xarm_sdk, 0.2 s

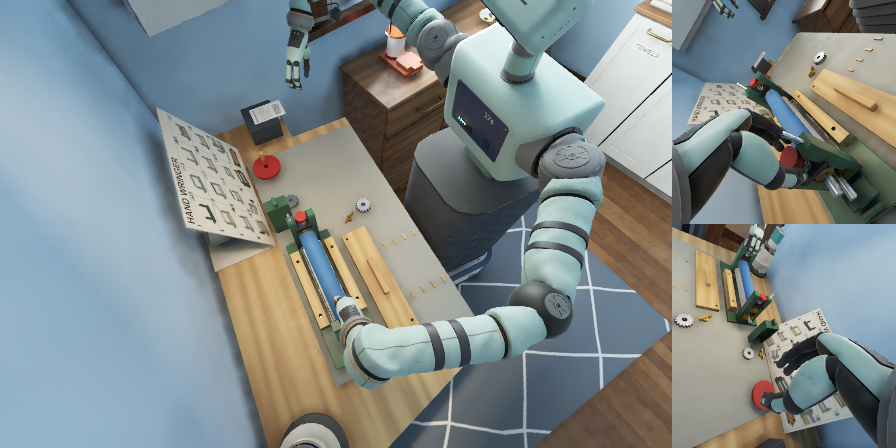R 451 -307 315, 0 0 -100, 77 64 0, 35, tips 13 15 104, 18 63 106, 3 63 105. L 601 275 184, 7 1 -100, 1 100 1, 35, tips 13 -15 105, 18 -63 105, 3 -64 105. Base. Camera 642 394 875, -14 -43 -89, -91 42 -6
right.set_servo_cartesian([451.3, -306.6, 314.9, -179.8, 0.2, 130.0])
right.set_gripper_position(370)
right.move_thumb(12.9, 15.4, 104.5)
right.move_index(18.1, 63.4, 105.6)
right.move_middle(3.4, 62.9, 105.3)
left.set_servo_cartesian([600.8, 275.3, 183.6, 179.4, 4.3, 179.6])
left.set_gripper_position(370)
left.move_thumb(13.2, -15.5, 104.8)
left.move_index(18.5, -62.9, 105.3)
left.move_middle(3.1, -63.5, 105.5)
base.move(0.0, 0.0, 0.0)

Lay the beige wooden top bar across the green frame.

right.set_servo_cartesian([451.3, -306.6, 314.8, -179.8, 0.1, 130.0])
right.set_gripper_position(371)
right.move_thumb(13.0, 15.5, 104.5)
right.move_index(18.1, 63.7, 105.6)
right.move_middle(3.4, 63.0, 105.3)
left.set_servo_cartesian([600.1, 274.9, 190.3, 179.4, 4.2, 179.9])
left.set_gripper_position(379)
left.move_thumb(13.3, -14.9, 104.8)
left.move_index(17.5, -63.0, 105.3)
left.move_middle(3.6, -63.7, 105.4)
base.move(0.0, -0.2, 0.0)
